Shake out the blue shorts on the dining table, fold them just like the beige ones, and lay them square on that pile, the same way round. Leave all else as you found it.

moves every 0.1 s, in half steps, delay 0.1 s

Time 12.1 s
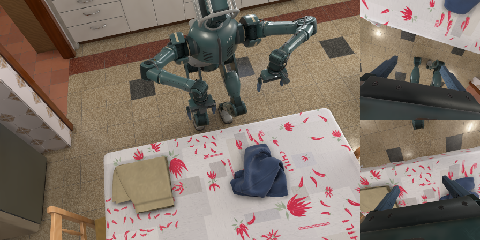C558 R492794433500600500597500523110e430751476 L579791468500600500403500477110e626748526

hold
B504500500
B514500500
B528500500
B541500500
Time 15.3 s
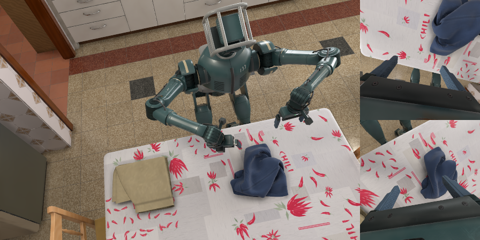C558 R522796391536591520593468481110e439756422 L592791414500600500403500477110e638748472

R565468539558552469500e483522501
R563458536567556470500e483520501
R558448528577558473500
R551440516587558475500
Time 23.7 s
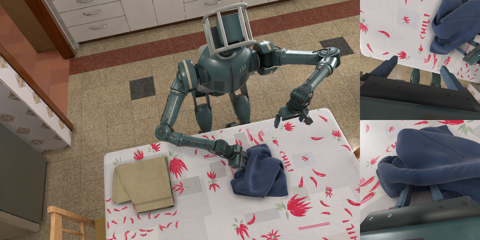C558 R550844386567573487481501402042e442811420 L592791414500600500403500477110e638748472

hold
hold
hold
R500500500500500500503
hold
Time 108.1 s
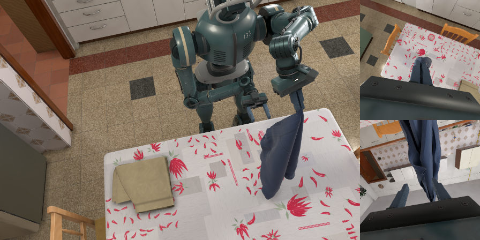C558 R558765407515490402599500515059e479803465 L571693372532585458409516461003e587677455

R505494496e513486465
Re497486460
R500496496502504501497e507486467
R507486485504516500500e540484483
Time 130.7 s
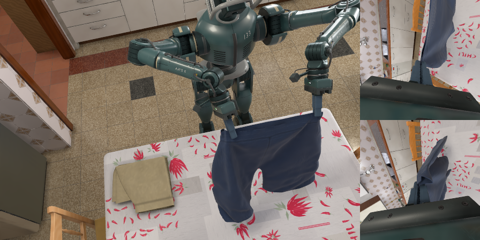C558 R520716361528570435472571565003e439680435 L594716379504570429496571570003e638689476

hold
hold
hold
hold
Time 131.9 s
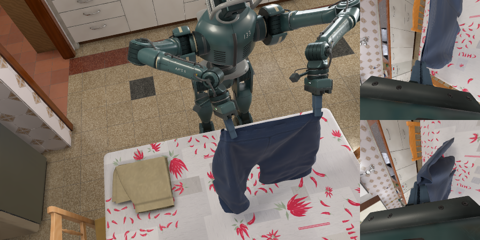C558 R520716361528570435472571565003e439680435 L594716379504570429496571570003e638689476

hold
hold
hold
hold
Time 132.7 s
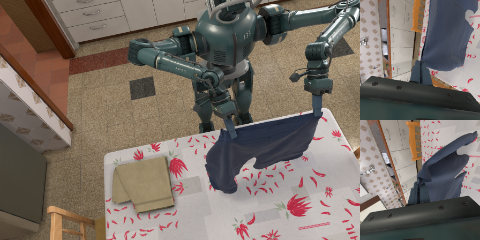C558 R520716361528570435472571565003e439680435 L594716379504570429496571570003e638689476

hold
hold
hold
hold
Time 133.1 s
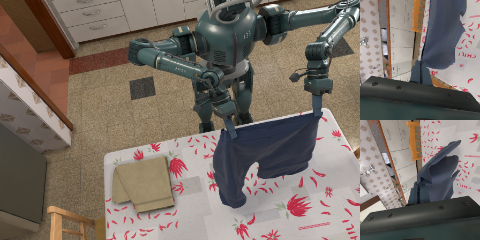C558 R520716361528570435472571565003e439680435 L594716379504570429496571570003e638689476

hold
hold
hold
hold
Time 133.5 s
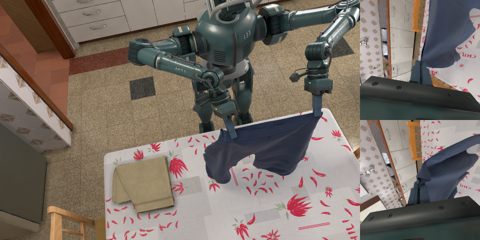C558 R520716361528570435472571565003e439680435 L594716379504570429496571570003e638689476

hold
hold
hold
hold
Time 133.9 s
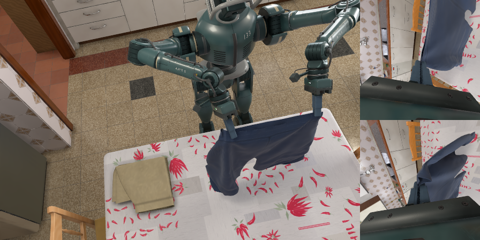C558 R520716361528570435472571565003e439680435 L594716379504570429496571570003e638689476

hold
hold
hold
hold
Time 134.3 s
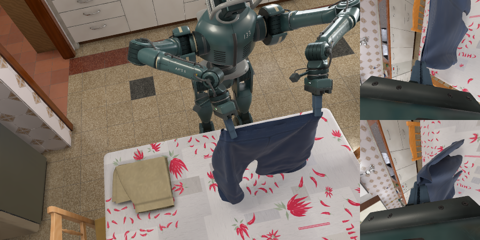C558 R520716361528570435472571565003e439680435 L594716379504570429496571570003e638689476

hold
hold
hold
hold
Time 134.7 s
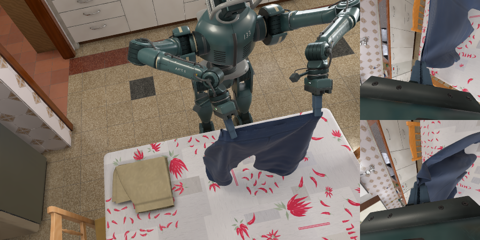C558 R520716361528570435472571565003e439680435 L594716379504570429496571570003e638689476

hold
hold
hold
hold
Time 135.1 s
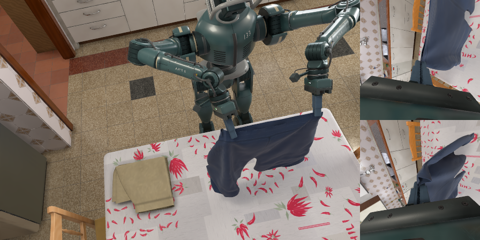C558 R520716361528570435472571565003e439680435 L594716379504570429496571570003e638689476

hold
hold
hold
hold
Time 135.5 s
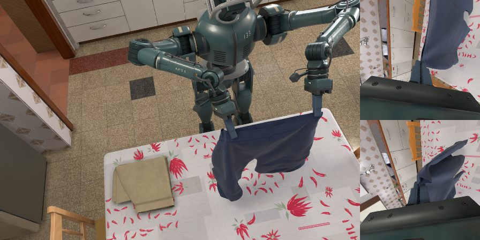C558 R520716361528570435472571565003e439680435 L594716379504570429496571570003e638689476

hold
hold
hold
hold
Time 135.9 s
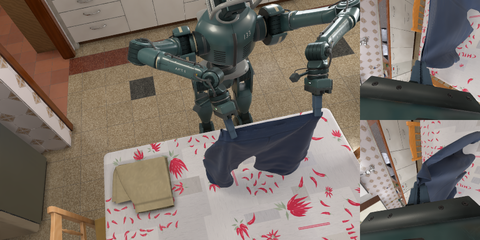C558 R520716361528570435472571565003e439680435 L594716379504570429496571570003e638689476

hold
hold
hold
hold
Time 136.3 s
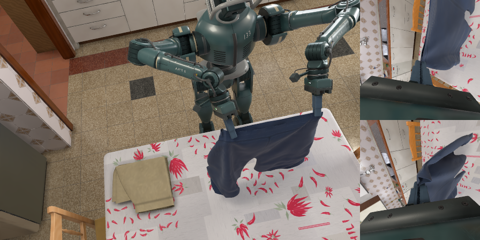C558 R520716361528570435472571565003e439680435 L594716379504570429496571570003e638689476

hold
hold
hold
hold
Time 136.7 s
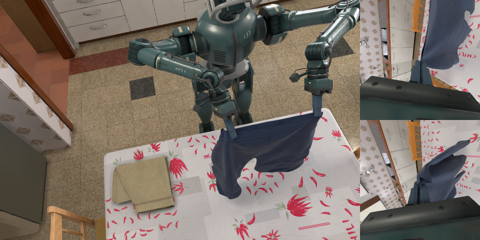C558 R520716361528570435472571565003e439680435 L594716379504570429496571570003e638689476

hold
hold
hold
hold
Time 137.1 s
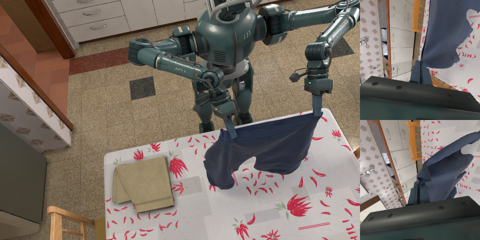C558 R520716361528570435472571565003e439680435 L594716379504570429496571570003e638689476

hold
hold
hold
hold
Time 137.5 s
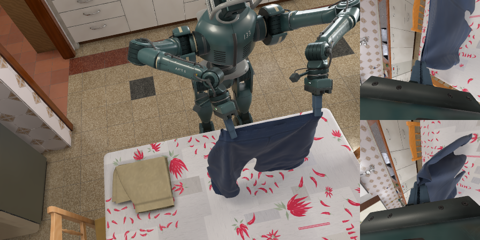C558 R520716361528570435472571565003e439680435 L594716379504570429496571570003e638689476

hold
R506498454497502498500 L509498453497500501500
R512498410495502497500 L516498405493500500500
R515502395492502497500e548518462 L519502389491502499500e463512443
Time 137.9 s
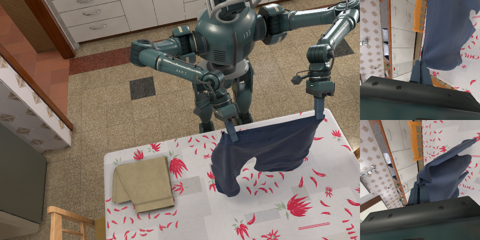C558 R521716355528569433473572564003e441681434 L595716372504569428496572569003e637689474

R512500403491504496500e548516467 L518500398491502499500e461512446
R509496416489504498500e547520468 L515496410491500499500e461518446
R509496420489502498500e547524468 L513496413488500500500e458522447
R508498422491502496500e544526472 L514500416488500500500e458522451
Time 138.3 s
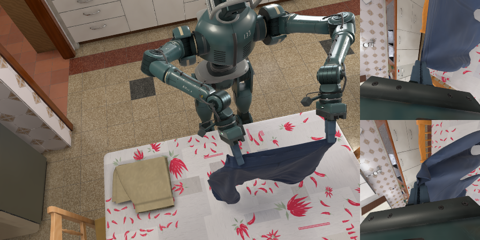C558 R524716335528565429476576560003e451685425 L598716350503565424497576565003e628693461

R507500426491504496500 L515500422489500498500
R506500435489504498500 L514498430489500498500
R505498441489504498500 L512498437488500500500
R501500446491504496500 L511500443488500500500
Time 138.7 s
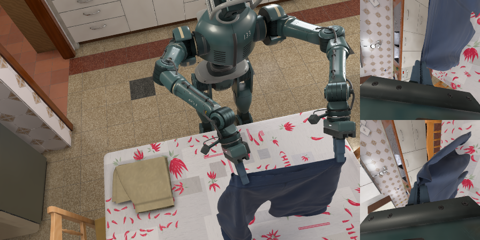C558 R526717319528560425479580556003e461692419 L601716334503560420497580560003e619698451

R503500452489504495500 L509500449489498498500
R502500461488504497500 L508502458489498498500
R500502467489504498500 L508502465488500500500
R499502476491504496500 L507502474488500500500
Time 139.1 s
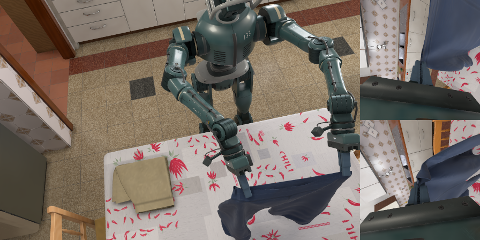C558 R527718310528553420482585550003e469698416 L602718323503554416498584554003e609704444

R499504483491504496500 L506506483489500498500
R497512493492502497500 L502512494491500499500
R496526507e481492504 L500526507
R491546521 L498550522502500501500e550496523
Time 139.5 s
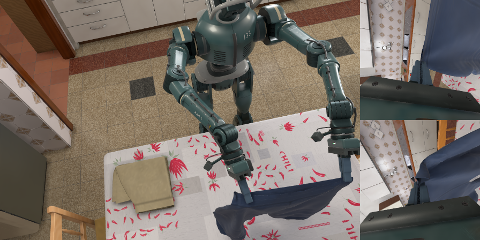C558 R527721307528548417485587546003e470700415 L602720320503548412498588548003e607707442

R490564534502502501500e452500505 L495570537
R488578545 L492582545504500500500
R489582547504500500500e447518501 L491584551504500500500
R489574547 L490578553504500500500
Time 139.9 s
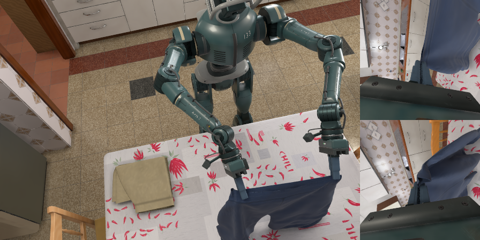C558 R526735314527549417485587547003e461699416 L601735328503550413498587550003e619707447

R487568549504500500500 L490572553506500502500
R488562552503500502500 L491568554506500502500e534506522
R491562554503500502500 L492566557506500502500e533506523
R490562556506500502500 L493562559506500502500e532512521
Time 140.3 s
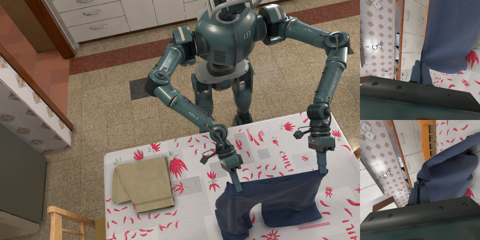C558 R523750325527552419484585549003e452703416 L598750339503552415498585552003e628708453

R491560558506500502500 L492562561506500502500e532518521
R490558560 L492560561504500500500e531520522
R490558560503502502500 L490558563504500500500
R491560558506502502500 L489558562506500499500
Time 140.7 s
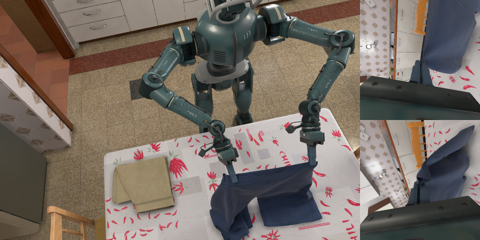C558 R521764338527555421483584552003e445707417 L597764352503555417497583555003e635712458

R492558557506500502500 L491558558506500499500
R489560557505500503500 L491560558507500500500
R489558557505500503500e488522500 L489558557508500503500
R490558556506500502500e490516501 L489558557506500502500
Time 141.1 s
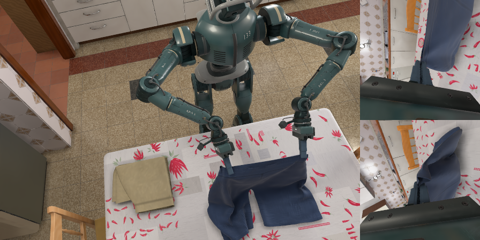C558 R519777351525558423482581555003e440713417 L594777365503559419498581559003e640718462

R491558554508500503500e491524499 L490558556507500500500
R490558553508500503500e491526499 L489558555509500501500
R490556553508500503500 L490554553507500500500
R489556555508500503500 L491554554507500500500
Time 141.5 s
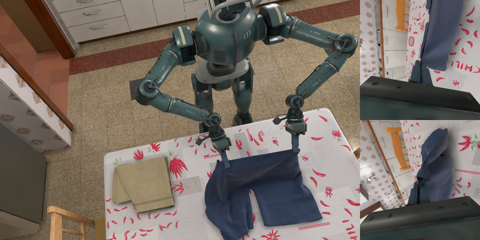C558 R517790363525563426480578560003e438718417 L592790377503563422497578563003e643723464

R490554553506500502500 L490552553507500500500e506522506
R491552551506500502500e489542502 L490552553507500500500e506524506
R489550550508500503500e489544502 L489550550507500500500e504524505
R489548550508500503500 L491548551507500500500e505526508
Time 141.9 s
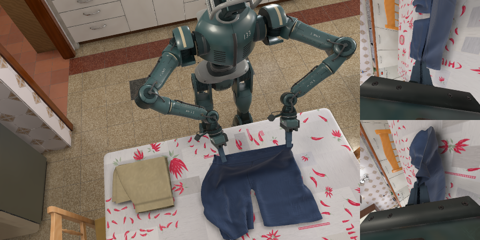C558 R515802375524567430479574564003e436726417 L590801389503567426497574567003e645729466

R490548548505500503500 L491546551506500502500e503524507
R492548550505500503500 L492546550506500502500
R492546550508500503500 L491546547507500500500
R490544548511500502500 L492544550510500499500
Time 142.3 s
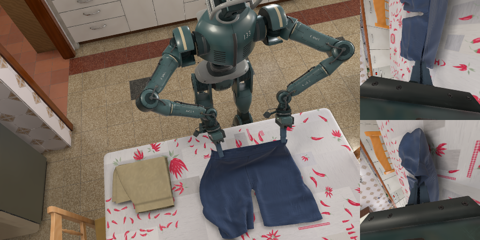C558 R513812386523570433478571567003e436733418 L588812399502570429497571570003e646735468

R490544548512500503500e494540510 L491542551512500500500
R490542548511500505500e492544512 L490540548512500500500
R491540547511500505500e498530506 L490540548513500501500
R491540547511500505500e503522502 L491540547513500501500
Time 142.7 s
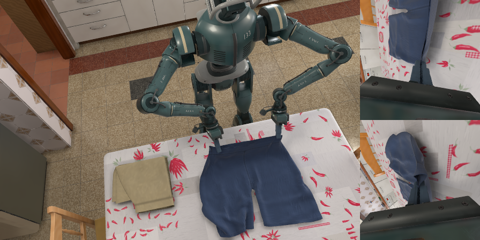C558 R510822397521576439476565572003e434741419 L586821410502576435497565576003e645740469

R490540548511500505500e506522502 L493540548512500500500
R491538547511500502500e506520502 L491538547512500500500
R491536547511502502500 L491536547512500500500e502534516
R491536547511500505500 L491536547512500500500e504534519
